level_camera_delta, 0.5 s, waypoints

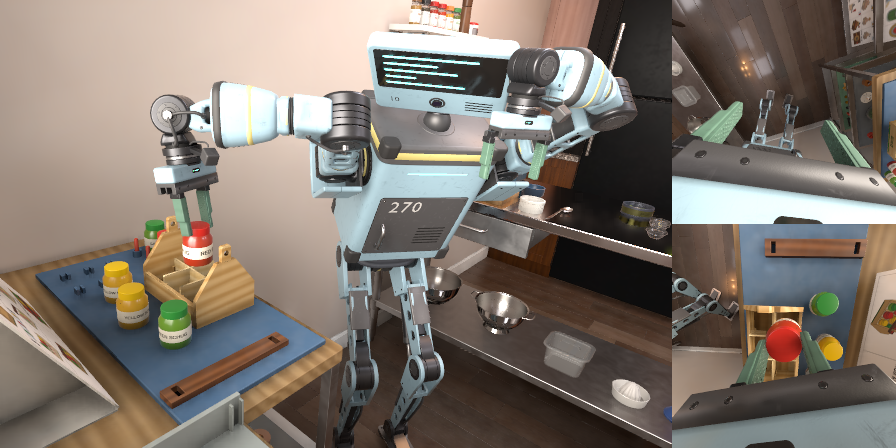R -242 324 805, 18 98 -9, -45 0 -89, 45. L 377 198 910, 0 100 0, -96 0 -26, 110. Base. Camera 529, 3 35 94, 100 -8 0

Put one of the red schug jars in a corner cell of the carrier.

R500540500500500500490 L500499500 B500500500
